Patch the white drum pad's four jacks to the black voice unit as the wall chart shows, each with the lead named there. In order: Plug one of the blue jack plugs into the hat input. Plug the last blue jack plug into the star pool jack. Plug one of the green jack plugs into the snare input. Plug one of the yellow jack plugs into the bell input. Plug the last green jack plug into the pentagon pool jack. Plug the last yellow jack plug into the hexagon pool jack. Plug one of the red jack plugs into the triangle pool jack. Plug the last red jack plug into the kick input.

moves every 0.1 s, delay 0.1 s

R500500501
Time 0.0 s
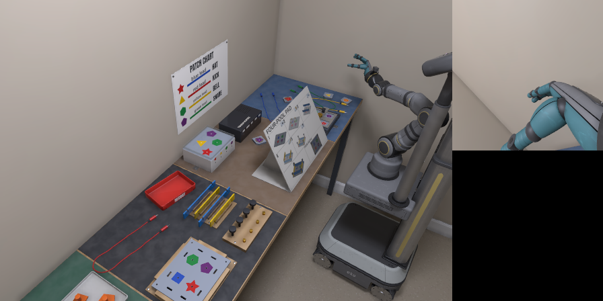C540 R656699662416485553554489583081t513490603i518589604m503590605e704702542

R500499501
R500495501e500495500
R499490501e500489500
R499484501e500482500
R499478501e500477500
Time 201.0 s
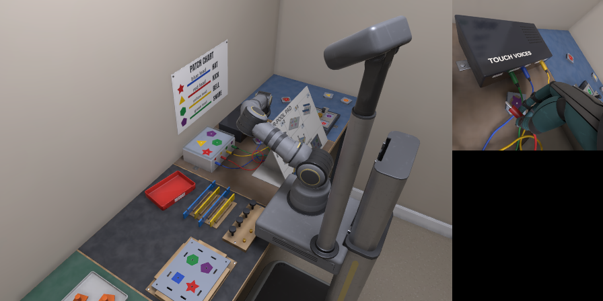C540 R538754585493595470523531592004t512529605i519547606m503544605e521678501

Re505492502
Re514480505
Re522471508
Re527468509
Re529470510
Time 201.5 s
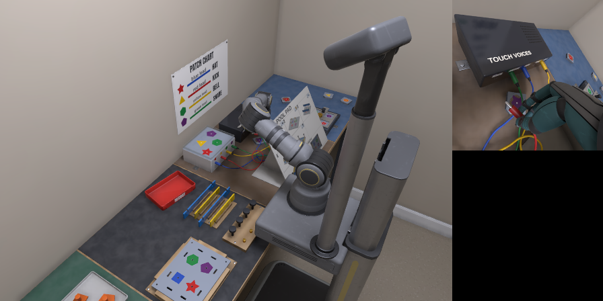C540 R538754585493595470523531592004t512529605i519547606m503544605e524674502

Re530473510
Re528477509
hold
hold
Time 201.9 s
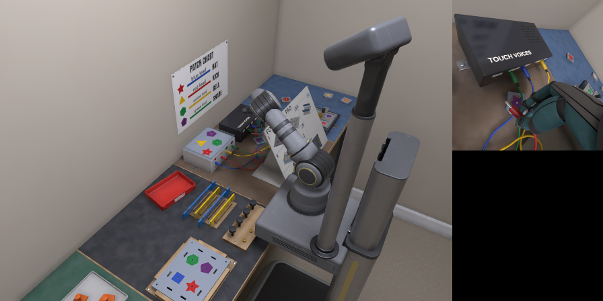C540 R538754585493595470523531592004t512529605i519547606m503544605e534665505

hold
hold
hold
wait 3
R497507503501508500500
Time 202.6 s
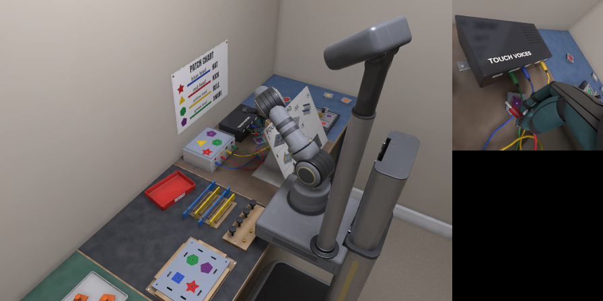C540 R538754585493595470523531592004t512529605i519547606m503544605e536663506

R493515506503515501500
R489521508505522501500
R486522510505523501500
R484518511504519501500
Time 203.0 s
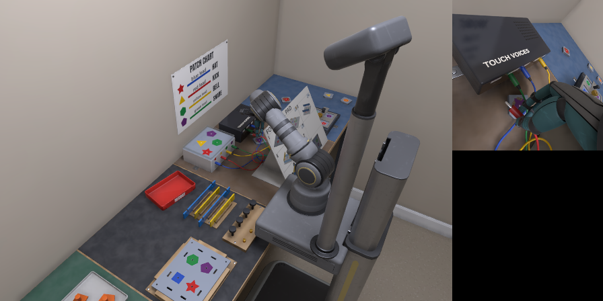C540 R536758587489596474534529589004t512529605i519547606m503544605e533667506

R482512512503513501500
R485507510
hold
hold
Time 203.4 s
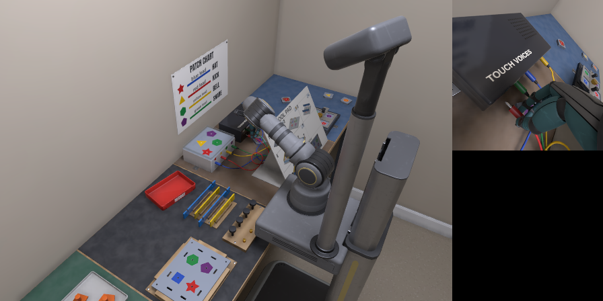C540 R531762590484596479549526583004t512529605i519547606m503544605e528674507

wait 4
R500499499
hold
hold
hold
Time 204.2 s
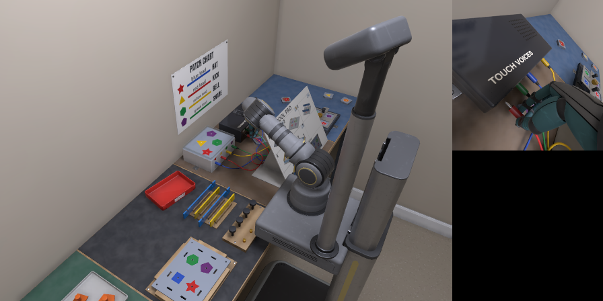C540 R530763591483597480550526583004t512529605i519547606m503544605e528675507

R499499501
R498499502500501501500
R497500503
R497500503
R496500503
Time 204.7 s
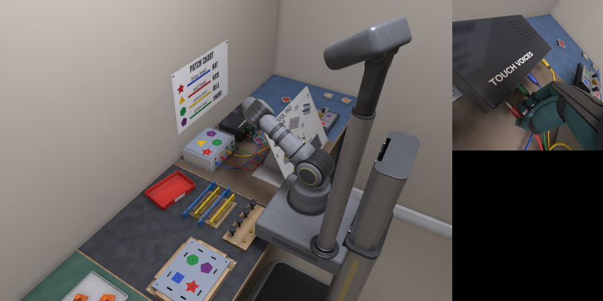C540 R529762591483596480550526583004t512529605i519547606m503544605e528675507

hold
R497499502
R497499502
hold
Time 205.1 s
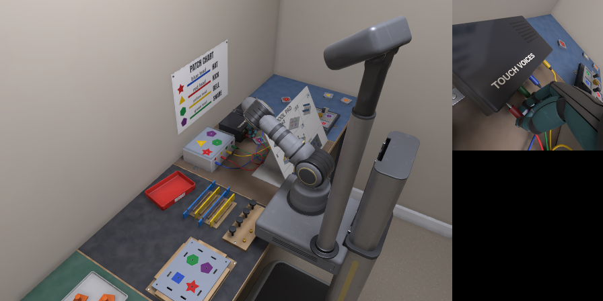C540 R528763592482596480550526582004t512529605i519547606m503544605e528676508

hold
R499500501
hold
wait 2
R497500501
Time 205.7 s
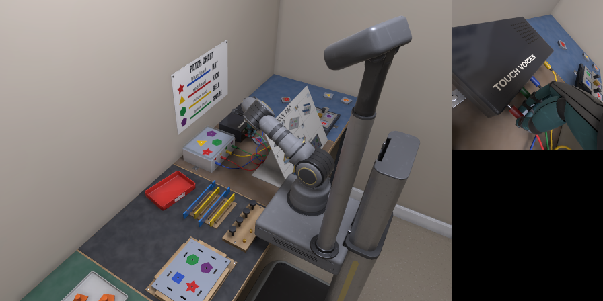C540 R528763592482596480550526582004t512529605i519547606m503545605e528677508

R495499503
R492499504
R491499504
R489499504
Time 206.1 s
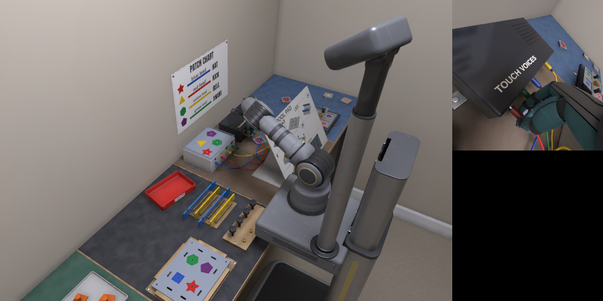C540 R527762593483596480550526582004t511529605i519547606m503545605e528677508

R489499504
R489498505
R489499505
R489499504
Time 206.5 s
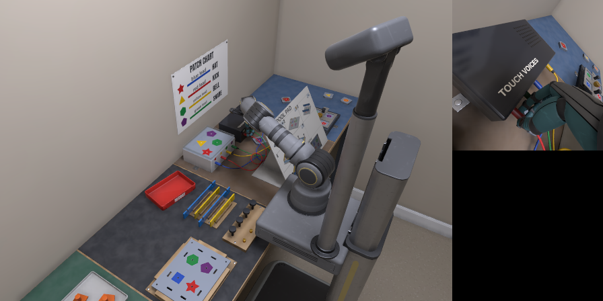C540 R525762594483596480551526582004t510529604i519547606m502545605e527679509

hold
hold
hold
R498499500
R503500498
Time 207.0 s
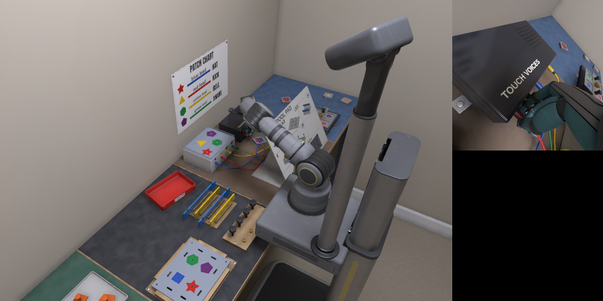C540 R525762594483596480551526582004t510529604i519547606m502545605e527679509

R504500498
hold
hold
hold
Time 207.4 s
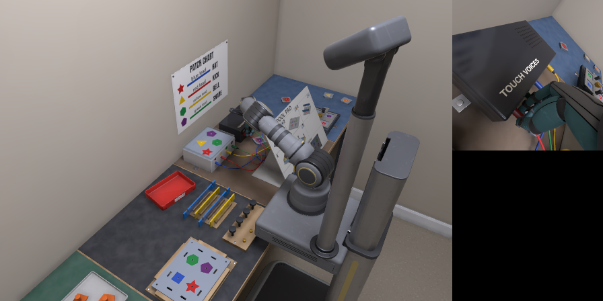C540 R525762594482596480550526582004t512529605i519547606m503545605e527678508

hold
R500499500t503522491i498489495
R499499501t502513495i500495497m502496497
Rt501502499i500502499m502504499
Rt501498500i501504500m502507500
Rt501498500m501506500
Ri500503500m501505501
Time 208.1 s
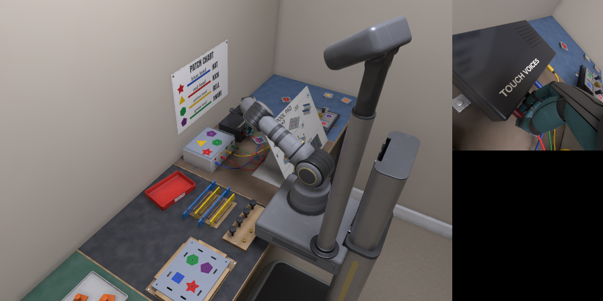C540 R525762594482596480550526582008t512528604i520550605m504548605e527678509

Ri500501500m501501500
hold
R501490500t500496500i500503500m500505500
R503473498
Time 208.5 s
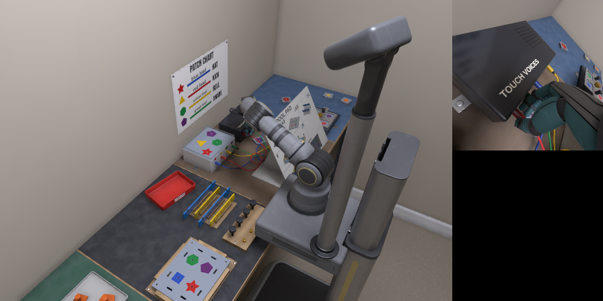C540 R525762594482596480550526582012t513527604i520552605m506552605e528678509

R504454496501499501500i500503500
R503440494502499502500m500501500
R501433492506498505500t500495500i500505500m500504500
R496431490510496508500t500490500i500510500m500509500
